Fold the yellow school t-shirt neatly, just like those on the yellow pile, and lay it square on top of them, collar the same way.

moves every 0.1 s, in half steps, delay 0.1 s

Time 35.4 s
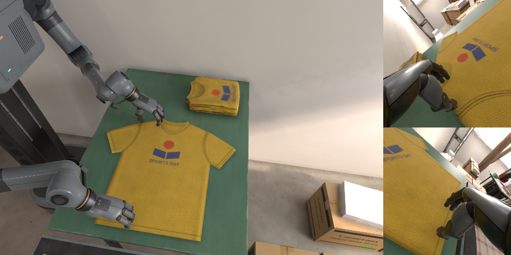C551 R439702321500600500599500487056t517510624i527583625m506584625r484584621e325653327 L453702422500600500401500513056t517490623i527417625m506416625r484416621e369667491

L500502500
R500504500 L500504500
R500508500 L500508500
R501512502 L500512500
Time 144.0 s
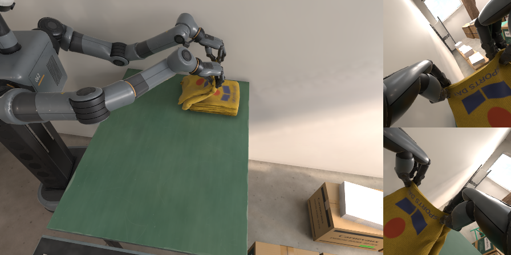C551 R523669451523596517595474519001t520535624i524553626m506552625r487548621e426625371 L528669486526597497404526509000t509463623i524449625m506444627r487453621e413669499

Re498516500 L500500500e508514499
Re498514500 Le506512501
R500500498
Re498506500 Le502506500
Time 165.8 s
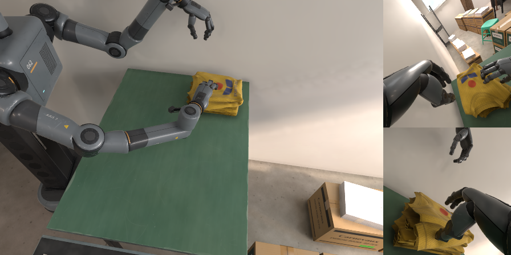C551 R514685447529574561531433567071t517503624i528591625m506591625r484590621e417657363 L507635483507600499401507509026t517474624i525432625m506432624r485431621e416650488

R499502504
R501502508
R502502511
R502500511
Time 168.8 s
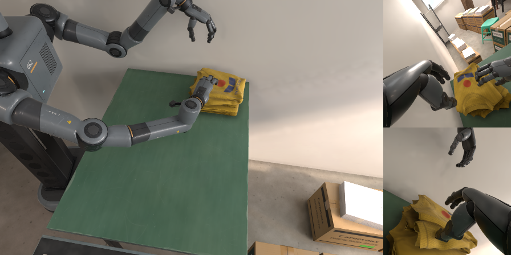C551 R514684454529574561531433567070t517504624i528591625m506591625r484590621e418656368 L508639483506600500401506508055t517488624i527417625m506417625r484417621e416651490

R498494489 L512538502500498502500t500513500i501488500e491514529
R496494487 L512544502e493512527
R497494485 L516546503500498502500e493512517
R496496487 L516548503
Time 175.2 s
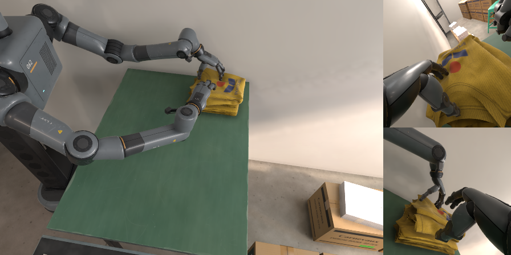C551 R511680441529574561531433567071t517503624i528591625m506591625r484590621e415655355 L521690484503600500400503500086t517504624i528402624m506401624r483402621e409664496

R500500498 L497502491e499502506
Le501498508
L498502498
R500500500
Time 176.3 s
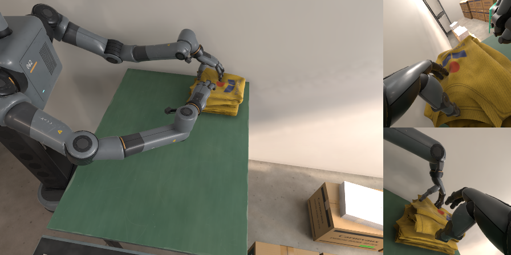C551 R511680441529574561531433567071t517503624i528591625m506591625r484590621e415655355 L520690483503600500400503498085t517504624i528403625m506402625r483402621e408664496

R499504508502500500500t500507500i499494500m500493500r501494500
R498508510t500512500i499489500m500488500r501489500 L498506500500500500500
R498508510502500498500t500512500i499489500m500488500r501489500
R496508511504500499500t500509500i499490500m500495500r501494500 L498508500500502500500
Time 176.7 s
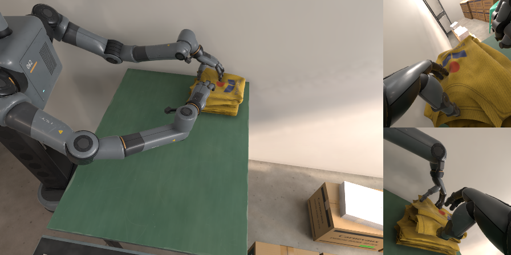C551 R510681442529573561531432567055t517511624i527583625m506582625r484583621e415656356 L520691483504600500400504498085t517504624i528402625m506402625r483402621e408665496

R495510515504500499500t500503500i500495500m500495500r500495500 L498508500500502498500
R499510516502500498500t500502500i500496500 Lm500501500
R501508516502500498500
R499508518502500498500t500510499i499493499m500496499 Li500502500m500501499
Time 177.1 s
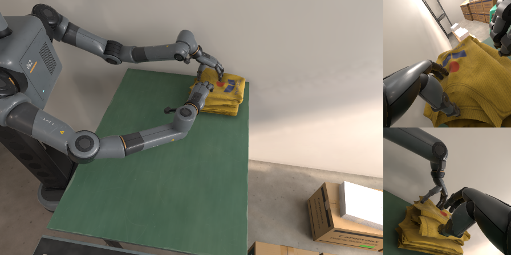C551 R510682446530571563530430565043t517517624i526576625m506576625r485577621e414658358 L520691483506600500400506499085t517504624i528402625m506402625r483402621e407666497

R499508518504500499500t500501500i500499500m500499500
R501508518504500499500i500501500m500501500
R501508518504500499500m500502500 L500506500500500502500
R501506518502500498500
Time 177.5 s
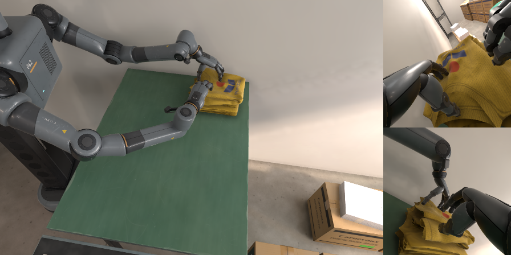C551 R510684450530569565529428563039t517519624i526574625m506575625r485576621e414660361 L520691483506600500400506499085t517504624i528402624m506402624r483402621e407666497

R501506516502500498500 Lm500501501
R501504514502500498500
R501504514502500498500 Lt500501500
R502502513502500498500
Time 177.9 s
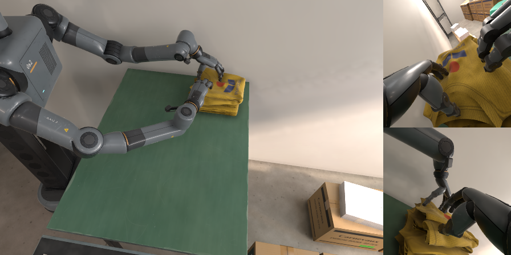C551 R510685453531568567528427562041t517518624i526575625m506576625r485576621e414662365 L520691483506600500400506499086t517504624i528402624m506402624r483402621e407666497

R502502513502500498500 Li500502501
hold
R502502502
hold
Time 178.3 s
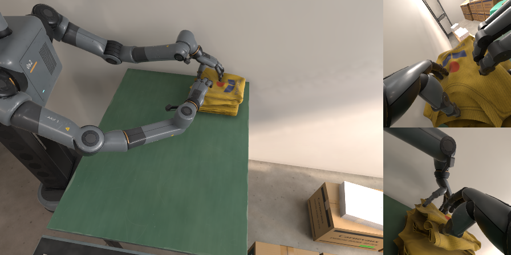C551 R510685455532567568528425561041t517518624i526575625m506576625r485576621e414663367 L520691483506600500400506499086t517505624i528402625m506402625r483402621e407666497

hold
Lt500499500
hold
R502502502
R501504506
R503504509
R502506511
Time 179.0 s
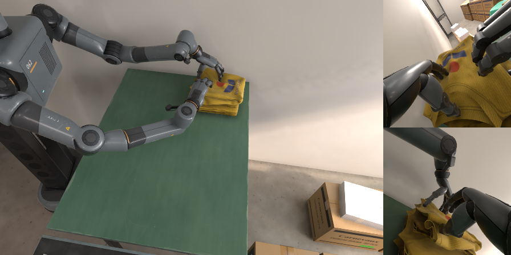C551 R510686456532567568528425561041t517518624i526575625m506576625r485576621e414663368 L520691483506600500400506499086t517504624i528402625m506402625r483402621e407666497

R504506511 Li500502500
R504506511 Lt501500500
R504504513t500499500
R504504513
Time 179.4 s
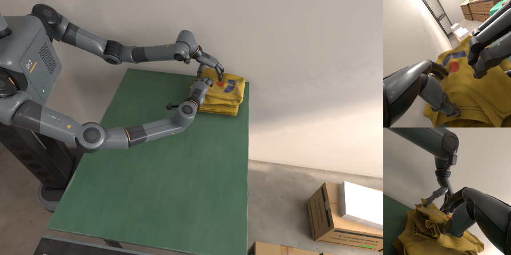C551 R511686458532567568528425561039t517519623i526575625m506576625r485576621e415662370 L520691483506600500400506499086t517504624i528402625m506402625r483402621e407666497

R504504513
R504502511t500498500
R503502509
Rt500497500
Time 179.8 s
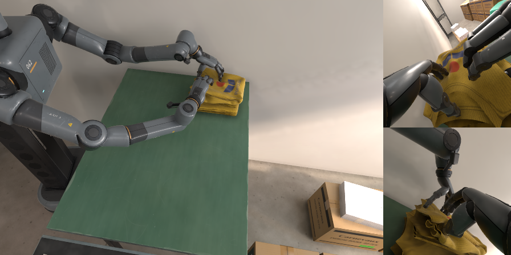C551 R511686460532567568528425561040t517519623i526575625m506576625r485576621e415662372 L520691483506600500400506499086t517505624i528402625m506402625r483402621e407666497

hold
R502504502
Lt500499500
hold
Rt501498501
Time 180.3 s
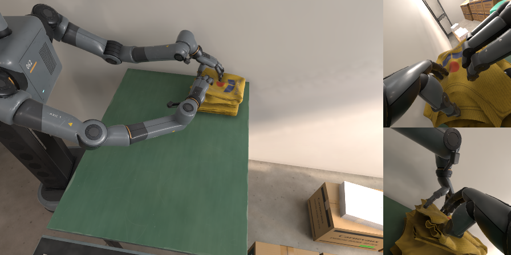C551 R511686460532567567528426561040t517519623i526575625m506576625r485576621e416662373 L520691483506600500400506499085t517504623i528402625m506402625r483402621e407666497

R502504502 Lm500502501
R501504504
R503504509
R504504513 Lt499500500
R503504515t500497500
R504504513
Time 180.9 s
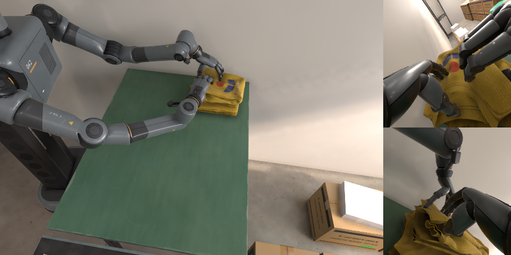C551 R512686462532567567528425561040t517519624i526575625m506576625r485576621e416662374 L520691483506600500400506499085t517504623i528402625m506402625r483402621e407666497

R504504513 Li500503501m500501499
R504504513
R502504511
R503504507
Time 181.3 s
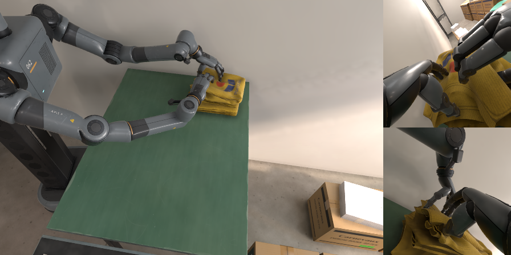C551 R512686464532567567528425561041t517518624i526575625m506576625r485576621e416661377 L520691483506600500400506499085t516504623i528403625m506402624r483402621e407666497

R501504504 Lt501500500
hold
hold
R500502502t501501500i500497500m500497500r500496500 Lm500501501
R500500500t500504500i499495500m500495500r501494500
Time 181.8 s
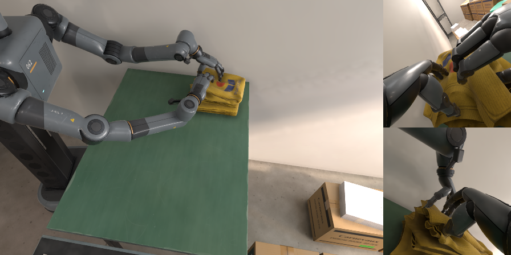C551 R512686465532567567528426561041t517518624i526575625m506576625r485576621e416661378 L520691483506600500400506499085t517504623i528403625m506402624r483402621e407666497

Rt500505500i499495500m500495500
R500500498i499494500m500495500r501494499 Li500502500
R498498498t500504500i499494500m500495500r501494499
R499500496t500504500i499494500m500495500r501494500
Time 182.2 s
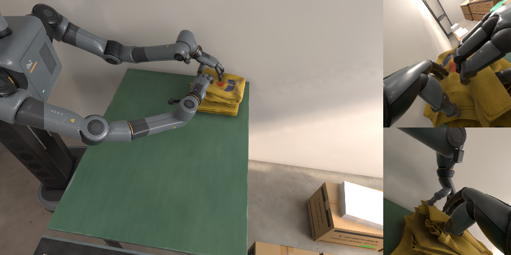C551 R512686465532567568528425561030t517522624i525568625m506570625r485569621e416661377 L520691483506600500400506499085t517504623i528403625m506402625r483402621e407666497

R499500496t500504500i499494500m500495500r500495500 Lt500500501
R499500496t500505500i499494500m500495500r500496500 L500506498m500501500
R501500496t500505500i499494500m500495500r500495500 Li500502501
R501502496t500505500i499494500m500495500r500495500
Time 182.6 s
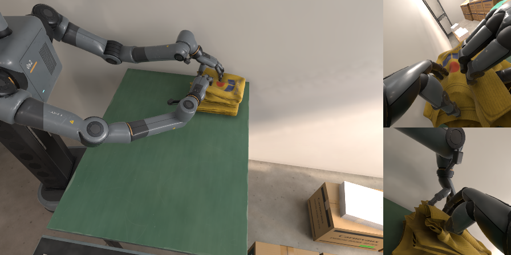C551 R511685464532567568528425561019t516527624i525561625m506563625r486563621e416661376 L520691483506600500400506499086t517505624i528403625m506402625r483402621e407666497

R499500496t500505500i499494500m500495500r500495500 Lt500501500r500501500
Rt500505500i499493500m500495500r500495500 Lt500496501i500504500m500502500r501506500
R499502496t500505500i499493499m500495500r500495500 Lt500490502i500507501m500503500
Rt500505500i499492499m500495500r500495500 Lt500483502i499510501m500505500
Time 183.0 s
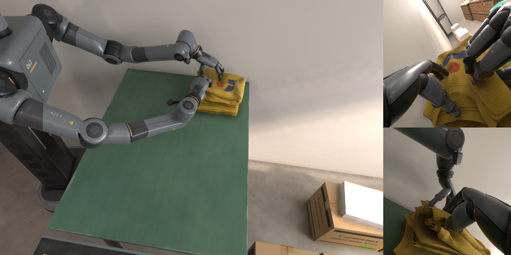C551 R511685463532567568528425561007t516532624i524554626m506557625r487557621e416662375 L520691483506600500400506499084t517504625i528404625m506403625r483405621e407666497

R501500496t500506500m500494500r500495500 Lt500484502i499510501m500505500
R499500496t500507499m500494499r500495500 Lt500490501r500501500
R500502500t501503499i500497499m500493499r500495500 L498508502t500498499i500505500r500502500
Rt501508498i500496499m500497499 Lt500504499i500502500m500501500
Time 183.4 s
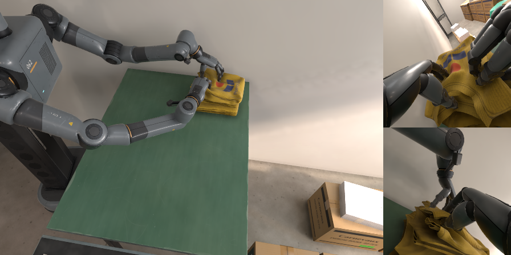C551 R511686462532567568528425561003t516532625i524551625m506553626r487551621e416662374 L520691483506600500400506499066t517490627i528409626m506406624r483408621e407666497

Rt501513497i499493498m500497498 Lt500507499i500501500r500502500
R500500500t502518495i499491497m500497497 Lt500507499i500501500r500502500
Rt502518495i499490496m500496497 Lt500506499i500501500
Lt500505499
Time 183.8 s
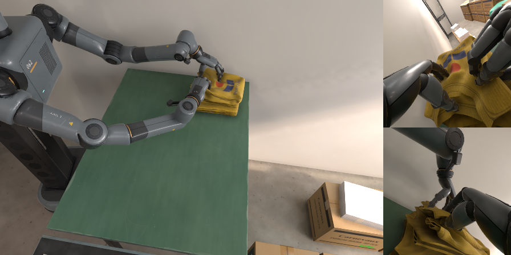C551 R511686462532567568528425561002t516533625i524552625m506553625r487549622e416662374 L520691483506600500400506499073t516496625i528408625m506406624r484410621e407666497

Lt500504499i500501500m500500501
Lt500503499i500501500
Lt500503499i500500499
hold
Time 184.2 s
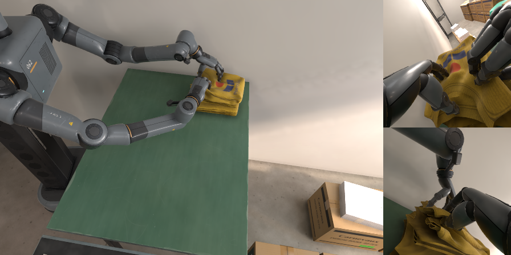C551 R511686462532567568528425561002t517534624i524553626m506553625r487549622e416662374 L520691483506600500400506499078t516500624i528407625m506405625r484411621e407666497

Li500501500m500501500r500501500
R500500498 Li500500501r500500499
R501500496 L500504500t501502500i500498501m500498500r500495500
R499500494 Lt501504500i501494501m500495500r499490500
R499498494 L500504500t500505500i501494500m500494500r499490500
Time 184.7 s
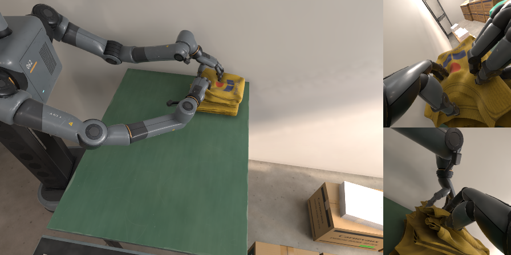C551 R511685462532567568528425561002t517534624i524553626m506553625r487549622e416662373 L520691483506600500400506499081t516502624i528406625m506405625r484410621e407666497

R499498492 L500502500i501494500r499493500
R499498492 L500500502m500496500
R499500492 L500496502i500497499m500497499
R498498489 L500492502
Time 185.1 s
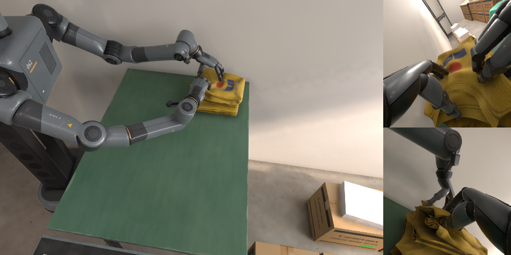C551 R510685460532567568528425561002t517534624i524553626m506553625r487549622e415662371 L520691483506600500400506499092t517508624i529399625m506399625r483400621e407666497

R498498489 L498486500
R498498489 L498482500m500501500
R496500489r500498499 L498480500
R496500489 L498480502i500501500
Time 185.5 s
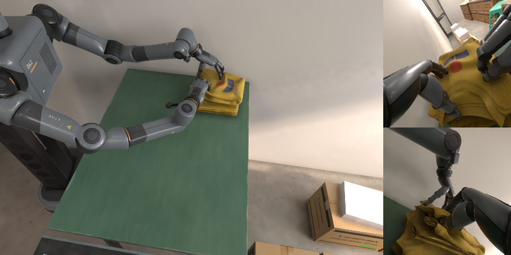C551 R510685458532567568528425561002t517534624i524553626m506553625r487549622e415662369 L519688483505600500400505499093t517508624i529398624m506398624r483399621e407665497

R498502489 L496480501
R497502491 L496480501i500501500
R497502491 L498482502
R497502491 L498484500
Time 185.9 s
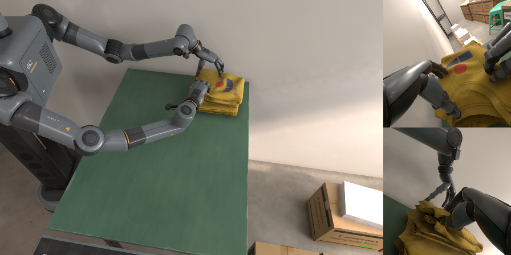C551 R510685456532567568528425561002t517534624i524553626m506553625r487549621e414663367 L519684483505600500400505499092t517507624i529399624m506399624r483399621e408665497

R497502491 L498488500
R497502493 L498492500
L498494502
hold
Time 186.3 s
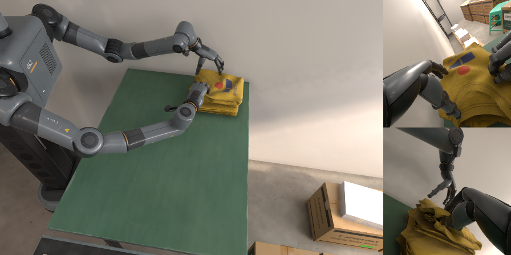C551 R509686454532567568528425561002t517534624i524553626m506553625r487549621e414663366 L519681483505600500400505499092t517507624i529399624m506399624r483399621e408664497

hold
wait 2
Rt501514496i499491497m500497498r500501500
Rt501503498i500502500m500506500r499509500 L500500500
Rt500491499i501515500m500513499r498519500
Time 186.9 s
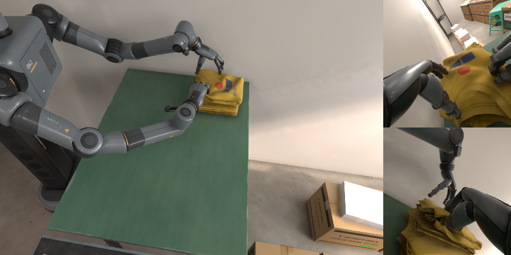C551 R509686454532567568528425561002t516535624i524553626m506554625r487550622e414663366 L518681484505600500400505499092t517507624i529399624m506399624r483399621e408664498

Rt500487499i502519499m500513499r498520500
Rt500486500i502519498m500514500r499514499
Rt500492500i501510498m500509500r499508499
Ri500503500m500505500
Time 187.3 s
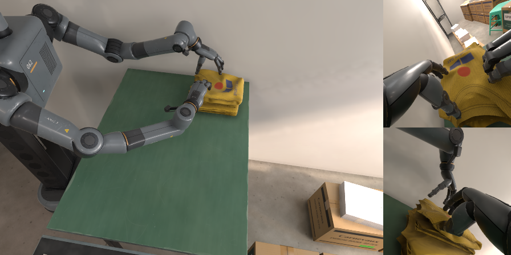C551 R509686454532567568528425561031t517522624i526571625m506570625r485570621e414663366 L518681484505600500400505499092t517507624i529399624m506399624r483399621e408664498

hold
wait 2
R500500502
R500498502
hold
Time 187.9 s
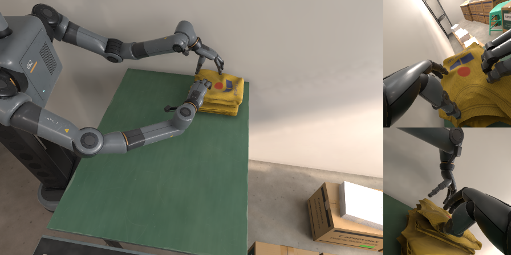C551 R509686454532567568528425561035t517521623i526572625m506572624r485573621e414663366 L518681484505600500400505499092t517507624i529399624m506399624r483399621e408664498

R500498500
R499498496
R498496489
R497498485
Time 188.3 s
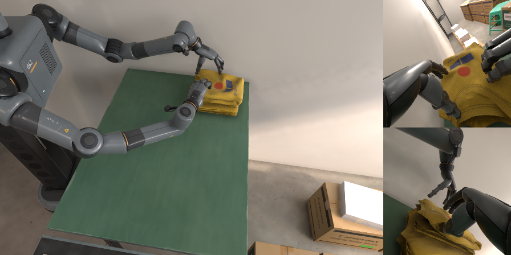C551 R509685454532567568528425561035t517521623i526572625m506572624r485573621e414663365 L518681484505600500400505499092t517507624i529399624m506399624r483399621e408664498

R495500481
R494500477
R491498472
R490496468
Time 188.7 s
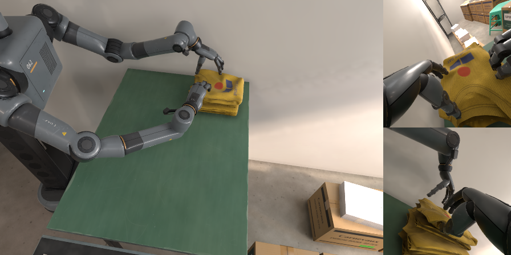C551 R508685449532567568528425561035t517521623i526572625m506572624r485573621e412663362 L518681484505600500400505499092t517507624i529399624m506399624r483399621e408664498

R490496464
R492494464
R492488468
R493488472
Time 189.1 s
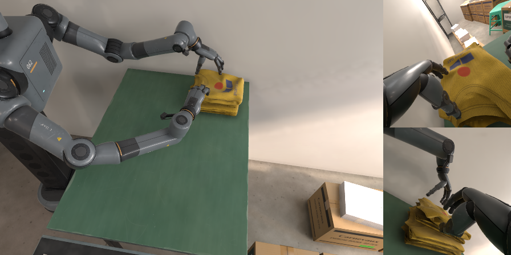C551 R506684442532567567528425561035t517521623i526572625m506572624r485573621e410664355 L518681484505600500400505499092t517507624i529399624m506399624r483399621e408664498

R494492479
R496494487
hold
L500500500
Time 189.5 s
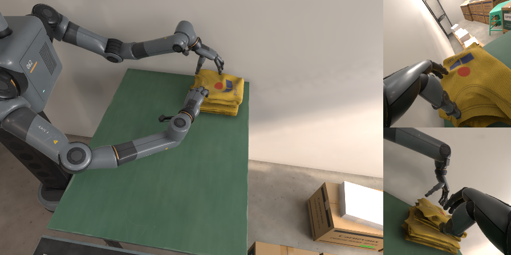C551 R505682438532567568528425561035t517521623i526572625m506572624r485573621e409663351 L518681484505600500400505499092t517507624i529399624m506399624r483399621e408664498

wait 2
Lm500501500
Lt500501499i500499500m500515498r501507500
Lt500503499i500497500m500543484r503535494
Lt500505499i500496500m500550466r504555472
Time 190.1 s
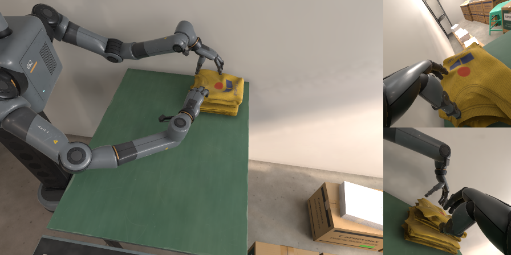C551 R505682438532567568528425561035t517521623i526572625m506572624r485573621e409663351 L518681484505600500400505499088t517507623i529398624m506408623r483404621e408664498

Lt500505499m500540455r503549453
Lr501526453
Lr500507472
Lm500501495
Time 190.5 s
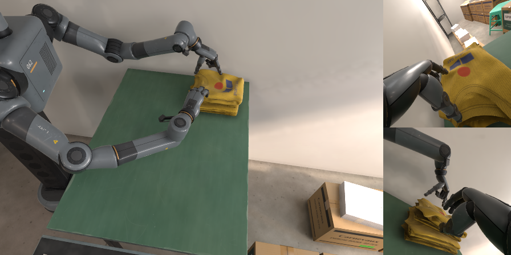C551 R505682438532567568528425561035t517521623i526572625m506572624r485573621e409663351 L518681484505600500400505499070t516513622i529397624m506456578r487459573e408664498

Lm500500498r500500497
L498500502502498500500
L495498505504494503500
L492498509505492505500
